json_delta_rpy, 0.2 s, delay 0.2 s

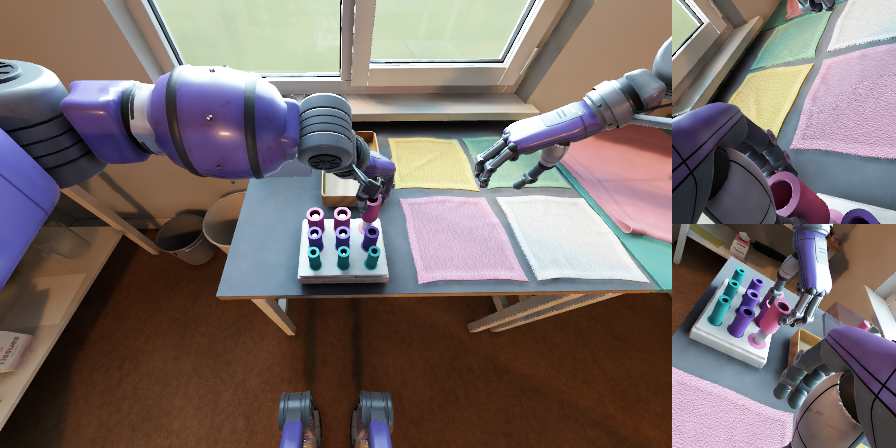R 486 -311 199, 0 0 -100, 20 98 0, 46, tips 15 17 125, 23 77 126, 6 77 125, -10 40 66. L 488 -76 138, -1 -1 -100, -69 73 -1, 31, tips 15 -23 125, 24 -69 126, 7 -69 125, -10 -42 56. Base. Head 0 55. Camera 181 0 495, 57 0 -82, 0 -100 0

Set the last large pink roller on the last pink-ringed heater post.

{"left": {"position": {"x": 0.1, "y": 0.1, "z": -8.9}, "grip": 0.17}}
